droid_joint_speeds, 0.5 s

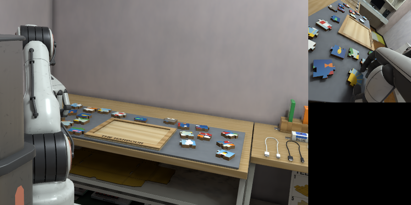R joints -39 41 63 -74 138 93, 557 289 20, 0 -2 -100, -30 -95 2, 28, tips 23 32 155, 23 101 156, 9 62 106, -14 57 94, -30 55 85. Torso joints 310. Base. Camera -592 -445 434, 93 27 -24, 29 -95 8

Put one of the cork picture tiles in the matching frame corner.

[0.00, 0.00, 0.02, 0.03, -0.03, 0.03, 0.95, 0.001, 0.018, -0.004, 0.001, -0.015, -0.004, 0.000, 0.000, -0.004, 0.000, 0.000, -0.006, -0.001, 0.001, -0.004, 0.000, 0.000, 0.000, 0.000]
